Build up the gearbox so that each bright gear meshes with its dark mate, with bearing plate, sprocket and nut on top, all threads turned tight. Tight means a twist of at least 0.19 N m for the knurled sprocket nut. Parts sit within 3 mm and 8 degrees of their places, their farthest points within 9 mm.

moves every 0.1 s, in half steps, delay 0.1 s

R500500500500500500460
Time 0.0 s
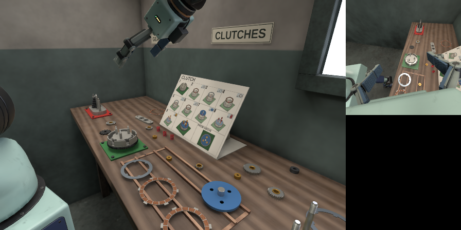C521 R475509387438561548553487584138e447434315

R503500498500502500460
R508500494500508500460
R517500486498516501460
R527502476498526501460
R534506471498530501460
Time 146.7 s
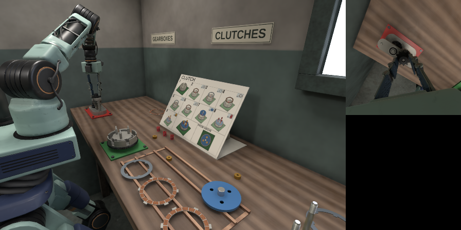C521 R382568535500600500600500498037e413478456

R500502500500466500500
hold
R500500500
R500498500500500500486
hold
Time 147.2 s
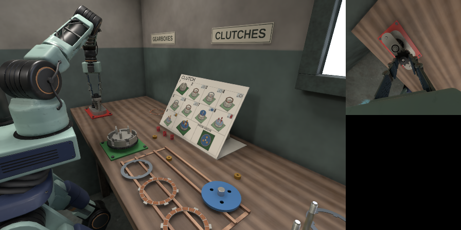C521 R382569535500600500598500520037e415479456

R500500500
hold
R500500500500504500500
R500500500500524500500
R500500500500550500500
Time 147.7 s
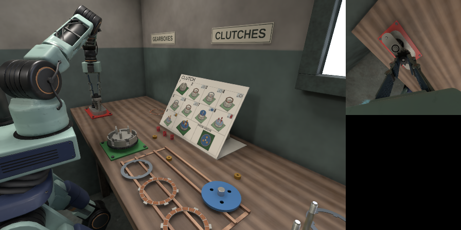C521 R381568535500600500599500517027e415479456

R500502500500574500500
R500502500499594498500
R500502500499602498500
R500502500500604500500
R500502500500602500500
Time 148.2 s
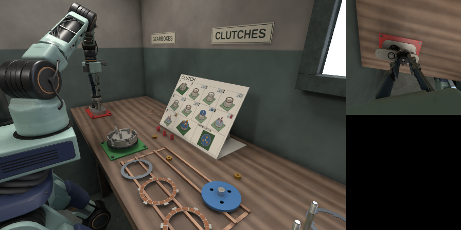C521 R382568535500600500581500442027e411476455

R500502500500604500500
R500502500500604500500
R500502500498602501500
R500502500498604501500
R500502500499602498500
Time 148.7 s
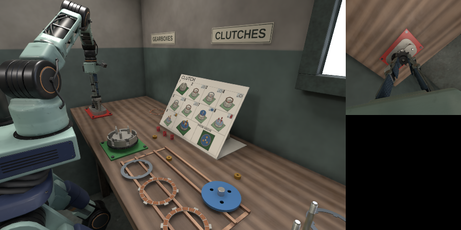C521 R382568535499600500487500401027e405473454

R500502500499602498500
R501502502498602501500
R501502502498604501500
R501502502500604500500
R501502502500604500500
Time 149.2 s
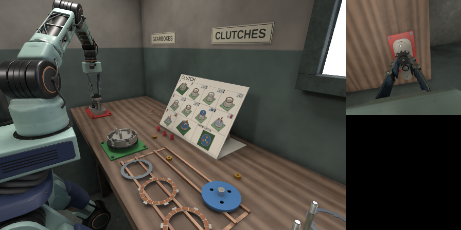C521 R381569535500600500416500446027e400472453

R501502502500602500500
R501502502500602500500
R501502502500604500500
R501502502500604500500
R501502502500604500500
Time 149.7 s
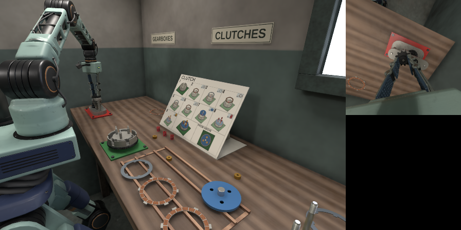C521 R381569535500600500412500548027e393471452

R501502502500604500500
R504502502500602500500
R504502502500604500500
R503502500499606498500
R503502500499604498500
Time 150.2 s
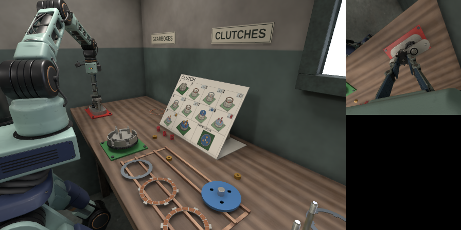C521 R381569535499600500481500598027e388472451

R503502500499604498500e470508496
R503502500499604498500
R503502500499602498500
R503502500500604500500
R503502500500602500500
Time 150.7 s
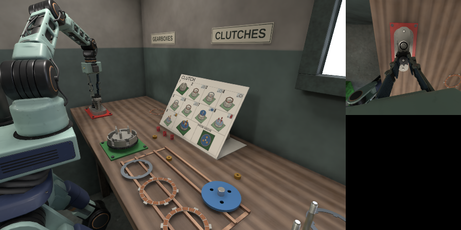C521 R381569535500600500577500563027e380474450

R503502500500584500500
R503502500500562500500
R503502500498536501500
hold
hold
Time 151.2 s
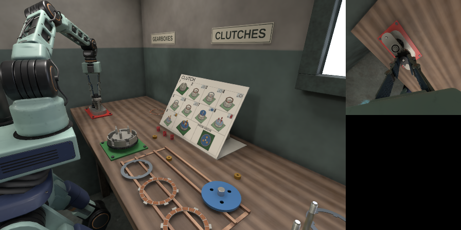C521 R381569535500600500598500519027e377475450

R503502500500498500510
hold
hold
hold
R499500498500496500500
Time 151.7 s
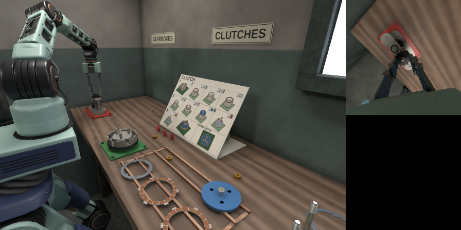C521 R382569535500600500598500520037e377475450

R499500498500474500500
R500500500500448500500
R500500500500422500500
R500500500500402500500
R500500500500396500500
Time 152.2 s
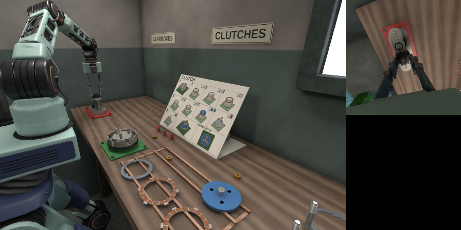C521 R382569535500600500572500569037e381474451

R500500500500392500500
R498498501500392500500
R500498500500392500500
R500500500500394500500
R500502500500392500500
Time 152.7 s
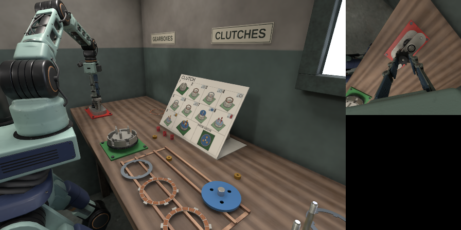C521 R382569535500600500490500600037e386472451

R500500500500390500500
R500500500500392500500
R500500500500390500500e517500503
R500500500500394500500
R499500498500392500500
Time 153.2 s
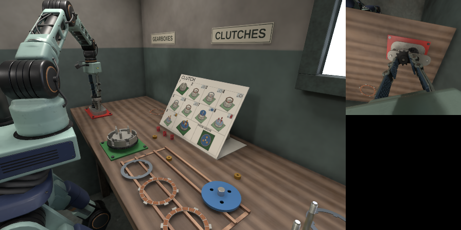C521 R382569535500600500406500534037e393472452

R500500500500392500500
R500500500500392500500
R500500500500392500500
R500500500500392500500
R500500500500394500500
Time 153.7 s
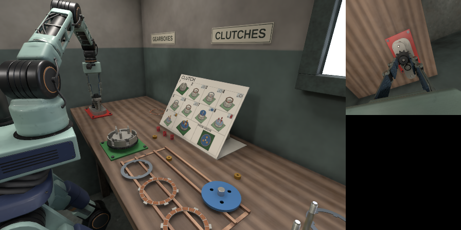C521 R382569535500600500416500445037e398472453

R500500500500392500500
R500500500500392500500
R500500500500392500500
R500500500500392500500
R500500500500390500500
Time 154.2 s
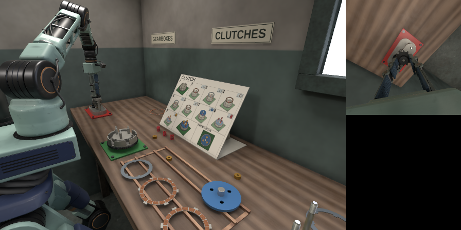C521 R382569535500600500513500401037e406474454

R500502500500392500500
R500502500500394500500
R500500500500396500500
R500498500500412500500
R500500500501434502500
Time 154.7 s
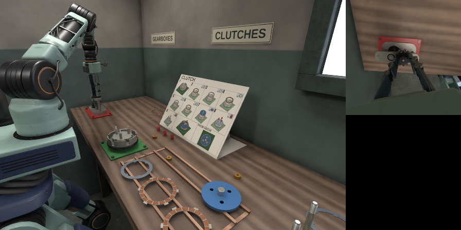C521 R382569535500600500585500448037e410477456

R500500500501464502500
hold
hold
R500500500500502500486
R500500500
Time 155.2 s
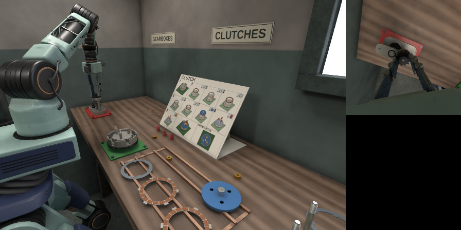C521 R382569535500600500595500468037e412477456

hold
hold
hold
hold
R500500500500504500496
R500500500500524500500
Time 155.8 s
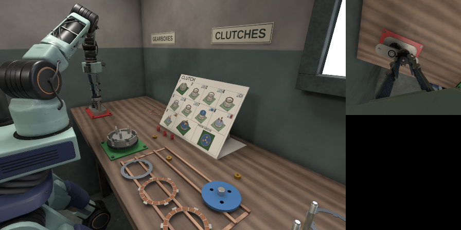C521 R382569535499600500595501468027e412477456

R500500500499550498500
R500500500499576498500
R500500500500596500500
R500500500499606498500
R500500500499608498500
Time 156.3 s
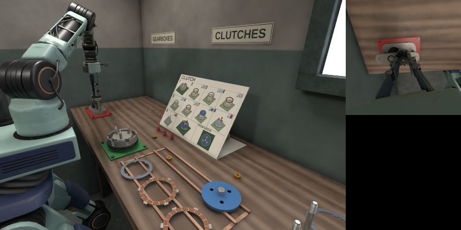C521 R382569535499600500565501424027e409475455

R500500500500606500500
R500500500500608500500
R500500500499606498500
R500500500499608498500
R501500502498606501500
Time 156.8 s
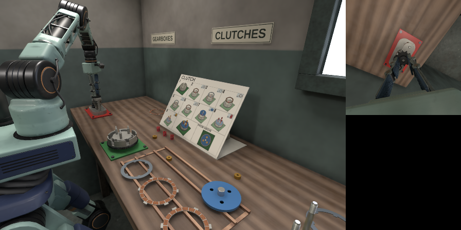C521 R382569535500600500469500405027e403473454

R501500502500606500500
R501500502500606500500
R501500502500606500500
R501500502500608500500
R501500502500608500500
